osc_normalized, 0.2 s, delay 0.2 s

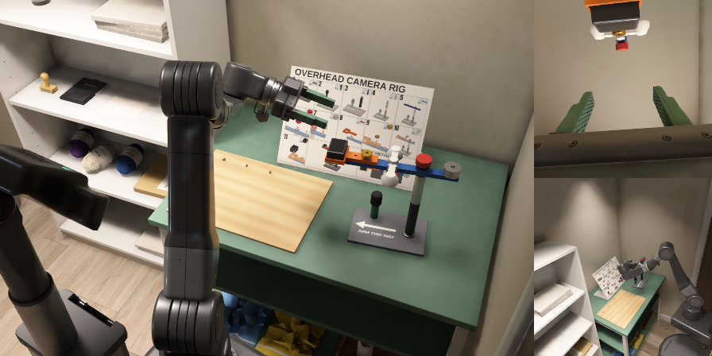R 620 26 366, 28 -92 -27, 96 29 1, 75. Camera -343 -483 1143, 60 43 -67, 56 -83 -3

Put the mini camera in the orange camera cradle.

done
